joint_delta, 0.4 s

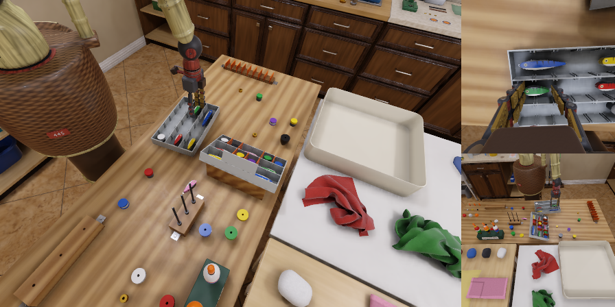R joints -74 35 40 89 0 16 30, 169 498 36, 0 -1 -100, 69 -72 0, 61. Torso joints 420. Base. Camera 880 291 707, -52 29 -81, 43 90 5

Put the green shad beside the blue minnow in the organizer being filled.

R500510505495501484504515 B500500500
